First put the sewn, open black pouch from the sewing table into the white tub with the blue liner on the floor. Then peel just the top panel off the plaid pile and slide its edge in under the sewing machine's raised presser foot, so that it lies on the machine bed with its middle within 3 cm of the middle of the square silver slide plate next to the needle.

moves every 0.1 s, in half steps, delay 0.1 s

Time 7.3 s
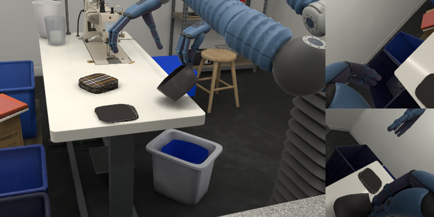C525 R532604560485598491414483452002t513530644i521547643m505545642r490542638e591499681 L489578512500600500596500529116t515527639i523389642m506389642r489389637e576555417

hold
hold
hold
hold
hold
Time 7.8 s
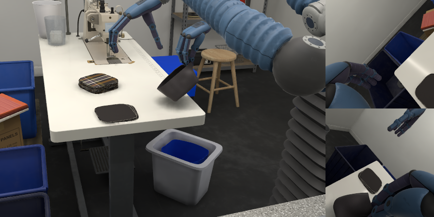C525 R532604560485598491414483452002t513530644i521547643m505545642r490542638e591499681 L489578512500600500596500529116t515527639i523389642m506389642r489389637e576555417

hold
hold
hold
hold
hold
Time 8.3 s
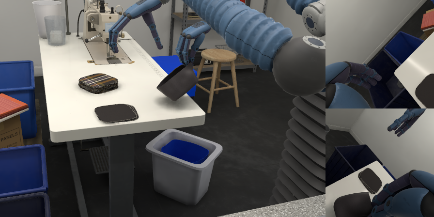C525 R532604560485598491414483452002t513530644i521547643m505545642r490542638e591499681 L489578512500600500596500529116t515527639i523389642m506389642r489389637e576555417

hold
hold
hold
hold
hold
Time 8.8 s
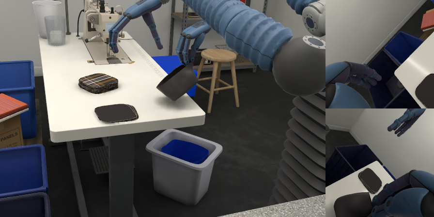C525 R532604560485598491414483452002t513530644i521547643m505545642r490542638e591499681 L489578512500600500596500529116t515527639i523389642m506389642r489389637e576555417

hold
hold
R506494511501498499500
R511494526
R518490549504496498500e549524547
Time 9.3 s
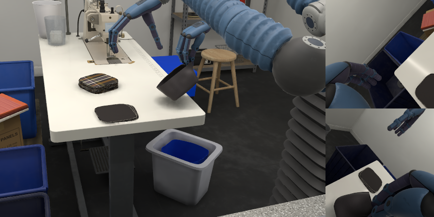C525 R533604562486599491414483451002t513530644i521547643m505545642r490542638e594499684 L488578512500600500596500529116t515527639i523389642m506389642r489389637e576555417

R523490564504494498500e568524556
R523488570504494496500e578510551
R523488570504494496500e580504543
R522490568506494497500e578492530
R524490572506494497500
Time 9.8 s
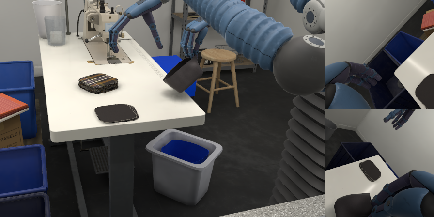C525 R538602580489599494417487446002t513530644i521547643m505545642r490542638e615502697 L489578512500600500596500529116t515527639i523389642m506389642r489389637e576555416

R527488584507494495500
R532488593507494493500
R531492598507494493500e586376435
R528496595505492494500e567394431 L503496497
R520506591507492495500e551446465
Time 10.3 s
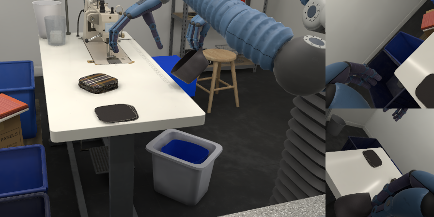C525 R545601602493600497419493441002t514530644i521547643m505545642r490542638e636482690 L489577512500600500596500529116t515527639i523389642m506389642r489389637e576555416

R516514587507494495500e547518523
R516524584505494494500e546568560
R514536588505490494500e543590571 L503496503
R513550590508488494500e532590564
R509562586510490492500
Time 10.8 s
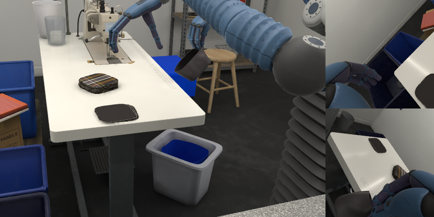C525 R549608626498600501423499436002t514530644i521547643m505545642r490542638e652486695 L489578513500600500596500529116t515527639i523389642m506389642r489389637e576555417

R503572581510490492500
R498580577508490494500
R497584575508490494500
R497584575508492494500
R495582574508492494500
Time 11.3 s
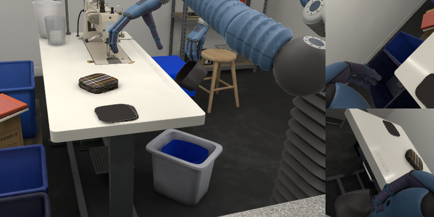C525 R549629647503600507430507429002t514530644i521547643m505545642r490542638e654505706 L489578512500600500596500529116t515527639i523389642m506389642r489389637e576556416

R497582572507492495500 L503496497
R497586570505492494500e466556520
R495590565508492494500
R496594558508490494500
R497598548508490494500
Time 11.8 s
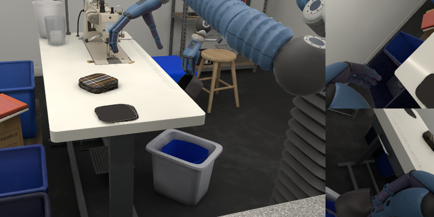C525 R547653666508599513436515425001t514530644i521548643m505545642r490542638e647519711 L489578512500600500596500529116t515527639i523389642m506389642r489389637e576556416

R498602541507492495500e441560509
R500606530507492495500
R500610518508490494500
R499612507508490494500
R501612501507492495500
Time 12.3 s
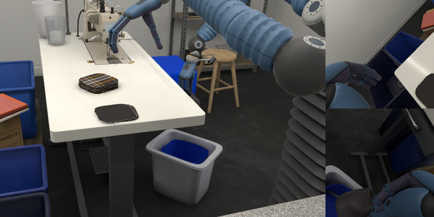C525 R547682675512597519443523421001t514530644i521548643m505545642r490542638e633535714 L489578512500600500596500529116t515527639i523389642m506389642r489389637e576556416

R501610499506492497500
R501610499506492497500
R500612497506494497500
R501614499504496496500 L503496500
R501612499 L503496500
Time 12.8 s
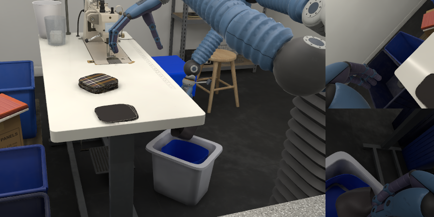C525 R547713675515596524449528419001t514530644i521548643m505544642r490542638e620557713 L489578512500600500596500529116t515527639i523389642m506389642r489389637e576556416

R501610499
R501610499
R501610499
R501612499
R501612499
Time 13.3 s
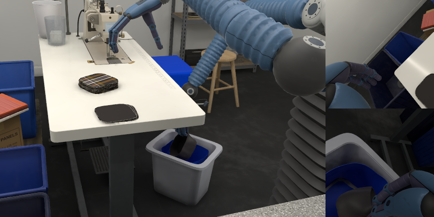C525 R547743675516596524450529418001t514530644i521548643m505544642r490542638e612581708 L489578512500600500596500529116t515527639i523389642m506389642r489389637e576556416

R501612499e478606461
R501610499
R499610499
R503610500501498501500
R503600500
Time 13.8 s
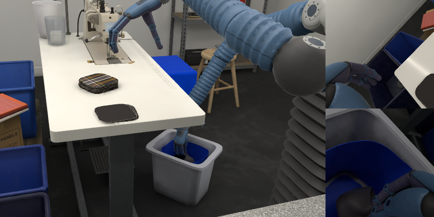C525 R547777675516596524450529418001t514530644i521548643m505544642r490542638e608614696 L489578512500600500596500529116t515527639i523389642m506389642r489389637e576556416

R503584500e503596446
R500566500e500578452
R499550499
R501540499
R500526500
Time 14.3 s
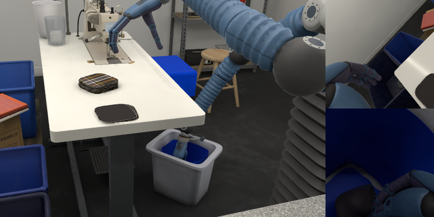C525 R547795675516596524450529418001t514530644i521548643m505544642r490542638e609632686 L489578512500600500596500529116t515527639i523389642m506389642r489389637e576556416

R501512501501500501500
R501502499
hold
hold
hold
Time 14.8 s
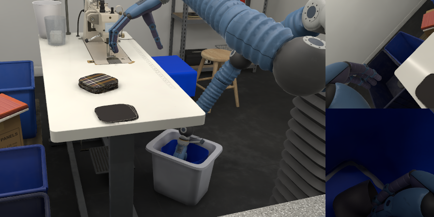C525 R547797675515596525450529418001t514530644i521548643m505544642r490542638e610634685 L489578512500600500596500529116t515527639i523389642m506389642r489389637e576556416

hold
hold
R499494501
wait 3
Rt503534495m500491496
Rt502523498i499489494m501498498r500505500
Rt501505501i501504498m501509500r500513500
Rt500493500i502512499m501513500r500519501
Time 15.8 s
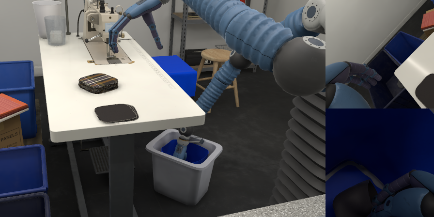C525 R546797675515596525450529418002t515530644i522549643m506546642r490545637e610634685 L489578512500600500596500529116t515527639i523389642m506389642r489389637e576556416

Rt500490500i501512499m500514500r500513500
Rt500489499i501510500m500510500r500507500
Rt500496500i500503500m500504500
Rt500499500
Rr500501500
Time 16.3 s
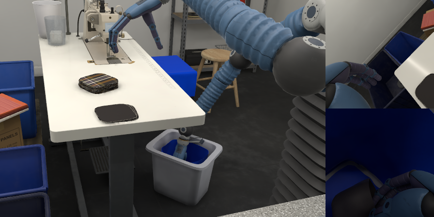C525 R546797675515596525450529418025t515522644i523561642m506562642r490561638e610634685 L489578512500600500596500529116t515527639i523389642m506389642r489389637e576556416

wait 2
R501482499t500497500i500502500m500502500r500503500
R500464497t500494500i500506500m500506500r500506500
R499436499
R498412496e487424542
R499392499e486404549
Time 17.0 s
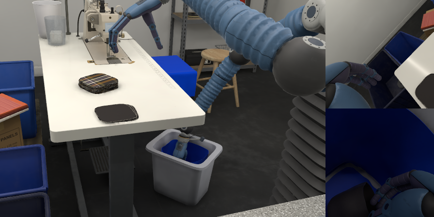C525 R546790675515596525450529418034t515517644i523566642m506566642r490567638e609627689 L489578512500600500596500529116t515527639i523389642m506389642r489389637e576556416

R497382497e490400547
R498380496e497402543
R497380494e502406537
R497380494e506410532
R500380494
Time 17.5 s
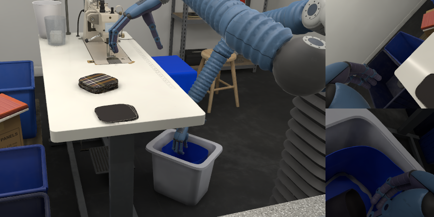C525 R546759674515596525450529418036t515516644i523567642m506567642r490568638e608594704 L489578512500600500596500529116t515527639i523389642m506389642r489389637e576555416

R500380494
R498380496
R498380496499498501500
R501382493499496501500
R501382490497492503500
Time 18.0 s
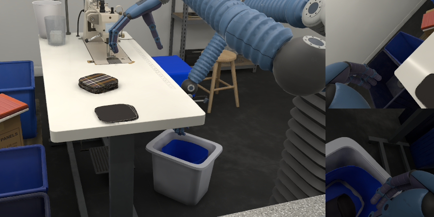C525 R545731674514596525451529418036t515516644i523567642m506567642r490568638e613574710 L489578512500600500596500529116t515527639i523389642m506389642r489389637e576556416

R501382487496488504500
R501382484495484509500
R502382483495480512500
R505382483494478513500e544434508
R505382483492478512500
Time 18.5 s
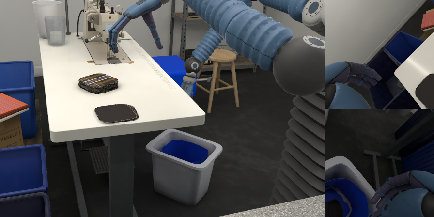C525 R545701670505597523459523412036t515516644i523567642m506567642r490568638e622552713 L489578512500600500596500529116t515527639i523389642m506389642r489389637e576556416

R503382481492478512500
R502384483495478512500
R502384483494478513500
R502384483494476513500
R503382484494476513500
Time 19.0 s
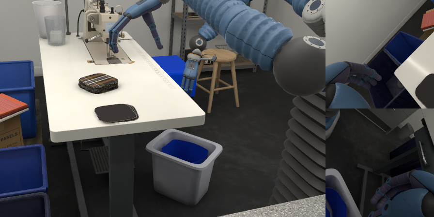C525 R545672666489598517476515404036t515516644i523567642m506567642r490568638e638535714 L489578512500600500596500529116t515527639i523389642m506389642r489389637e576556416

R502384483493478510500
R499384480492478512500
R495386476494476513500
R489390471492474515500
R478394464492472515500
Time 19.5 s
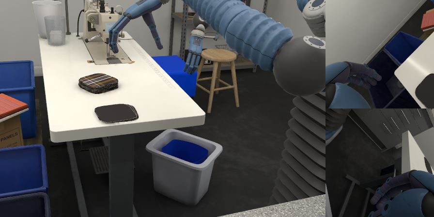C525 R543642660475596508496507400036t515516644i523567642m506567642r490568638e654527714 L489578512500600500596500529116t515527639i523389642m506389642r489389637e576556416

R467404456491470516500
R452412449492470517500
R440428441492470517500
R432444436492470517500
R424460432491472516500
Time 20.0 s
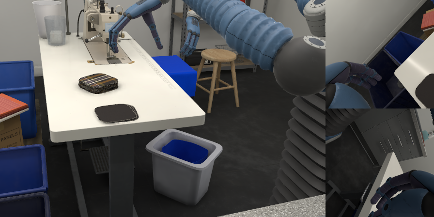C525 R530617646460591491525501403036t515516644i523567642m506567642r490568638e650537716 L489578512500600500596500529116t515527639i523389642m506389642r489389637e576556416

R421472429492474515500
R418486429494474516500
R416496429494476516500
R413500429494478513500
R414502428494478513500
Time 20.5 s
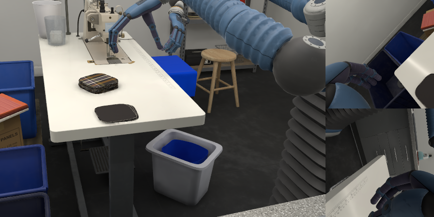C525 R508613627452584475547500412036t515516644i523567642m506567642r490568638e624554714 L489578512500600500596500529116t515527639i523389642m506389642r489389637e576556416

R414502428495478514500
R414502431495478514500
R414504431494478513500
R416504429494478513500
R416508429495480514500
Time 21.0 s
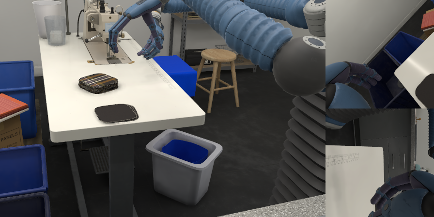C525 R485614608450577460564501423036t515516644i523567642m506567642r490568638e597571703 L489578512500600500596500529116t515527639i523389642m506389642r489389637e576556416

R414514431496484513500e403554434
R416520429496488510500e406550428
R417524431496490507500e410548424
R424532435499494504500e420546425
R435530444500498503500e430536431
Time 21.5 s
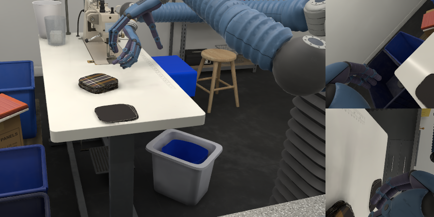C525 R462620589451571450574504432036t515516644i523567642m506567642r490568638e574583685 L489578512500600500596500529116t515527639i523389642m506389642r489389637e576555416

R454522458
R473512476500500503500
R488504489
hold
hold
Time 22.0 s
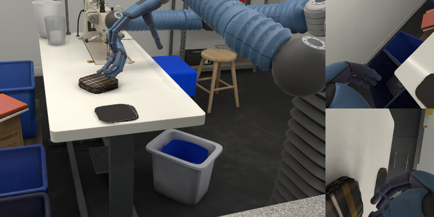C525 R453625582450571450574505433036t515516644i523567642m506567642r490568638e567586678 L489577512500600500596500529116t515527639i523389642m506389642r489389637e576555416

hold
hold
R504494498
hold
R504496498
hold
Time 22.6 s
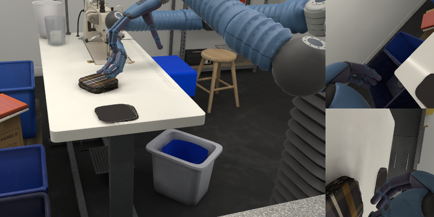C525 R453625581450570450574505433036t515516644i523567642m506567642r490568638e567586678 L489578512500600500596500529116t515527639i523389642m506389642r489389637e576555416

R503496500
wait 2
Rt500502500i500510500m500493502r499494502
Rm499487494r499487496
Rt500502500i500510500m499487494r499487495
Ri500505500m499488494r500487495
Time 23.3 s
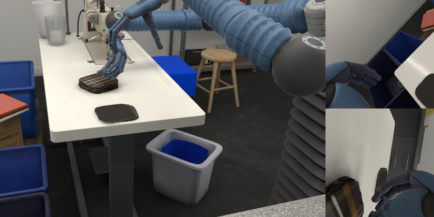C525 R453625582450570450574505433035t515517644i523575642m506560642r489562638e568586678 L489578512500600500596500529116t515527639i523389642m506389642r489389637e576555416

Rm500488493r501488494
Rm500489493r501488494
Rm500489492r501489493
Rm500490492r501489492
Rm500490491r501490492
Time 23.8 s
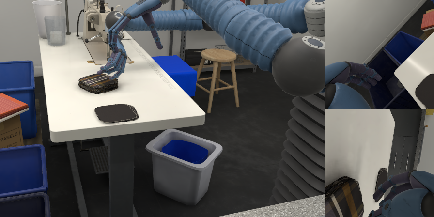C525 R453625582450570450574505433028t515518644i523580642m505541629r489541628e568586678 L489578512500600500596500529116t515527639i523389642m506389642r489389637e576555416

Rm500491491r502491492
Rm500491491r501491491
Rm500492490r501492491
Rm500492490r501492491
Rm500493490r501493490
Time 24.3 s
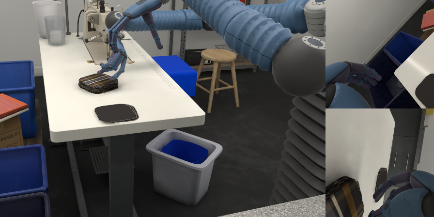C525 R453625582450570450574505433021t516518644i523580642m505528616r491526613e568586678 L489578512500600500596500529116t515527639i523389642m506389642r489389637e576555416

Rm500493490r501493490
R503494497m500494490r501494490
Rm500495490r501495490
Rm500497491r500497492
R501496499m500498493r500499493
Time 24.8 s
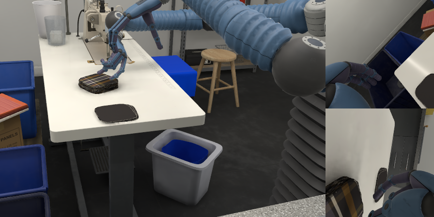C525 R453625581450570450574505433016t516518644i523580642m505519602r493515598e567586678 L489578512500600500596500529116t515527639i523389642m506389642r489389637e576555416

Rm500500494r500500495
Rm500500495r500501495
Rt502500500m500500495r500501496
Rm500501495r500501496
Rm500501495r500501496
Rm500501495r500501496
Rm500501495r500502496
Rm500502496r500502496
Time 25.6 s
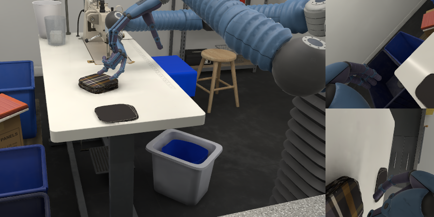C525 R453625581450570450574505433017t518518645i523580642m505520587r493517582e567586678 L489578512500600500596500529116t515527639i523389642m506389642r489389637e576556416

Rm500502496r500502496
Rm500502496r499502496
Rm500502496r499502496
Rm500502496r500502496
Rm500502496r500502496
Rm500502496r500502497
Rr500502497
Rm500501498r500502498
R500504497499502499500
R498512496499504499500
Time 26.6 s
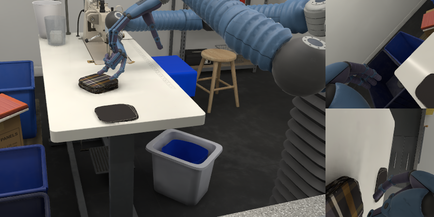C525 R453625581450570450574505433019t518518645i523580642m505525578r492523572e567587678 L489578512500600500596500529116t515527639i523389642m506389642r489389637e576555416

R498518493498504496500
R498518493
R498516496499502499500
R500514500
R503510500500502500500
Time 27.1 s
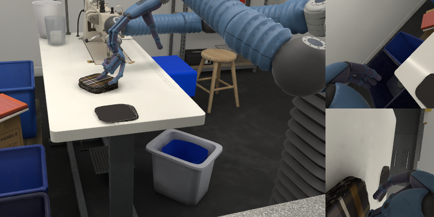C525 R452631580450571450572502431019t518518645i523580642m505525578r492523571e567589677 L488578512500600500596500529116t515527639i523389642m506389642r489389637e576556416

R503508500
hold
Rt501500500
R501500499
hold
